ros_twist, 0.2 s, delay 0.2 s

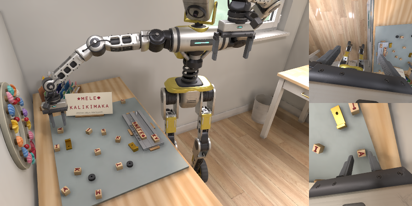R 208 -741 65, 17 3 -98, 13 -99 0, 41. L 442 -14 475, 0 0 -100, 0 -100 0, 110. Base. Camera 1157 -405 766, -83 13 -54, 15 99 0

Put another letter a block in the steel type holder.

right_twist: {linear: {x: -0.002, y: 0.000, z: -0.004}, angular: {x: -0.01, y: 0.00, z: -0.01}}
right_gripper: {position: 0.041}
left_twist: {linear: {x: 0.000, y: 0.000, z: 0.000}, angular: {x: 0.00, y: 0.00, z: 0.00}}
left_gripper: {position: 0.110}
cmd_vel: {linear: {x: 0.000, y: 0.000}, angular: {z: 0.00}}
